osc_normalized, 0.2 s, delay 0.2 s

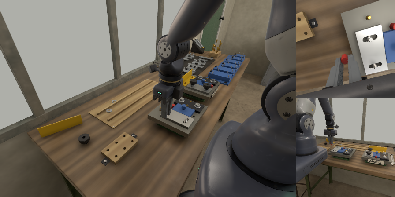R 343 -28 110, 0 1 -100, -2 -100 -1, 12. Base. Camera 157 352 438, 48 -69 -54, -81 -58 2

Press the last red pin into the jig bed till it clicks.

[-0.154, -0.255, -0.019, -0.001, -0.004, 0.001, 1.00, 0.000, 0.000, 0.000]
